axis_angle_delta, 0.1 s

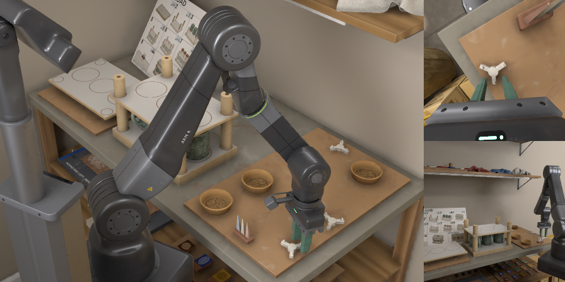R 329 -332 32, 0 0 -100, 67 75 0, 34. Base. Camera -771 -671 1142, 72 38 -58, 47 -88 1

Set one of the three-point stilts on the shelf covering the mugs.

position: 0.0 0.0 -0.6; rotation: -0.56 -0.83 -0.02 0.1
base: 0.0 0.0 0.0
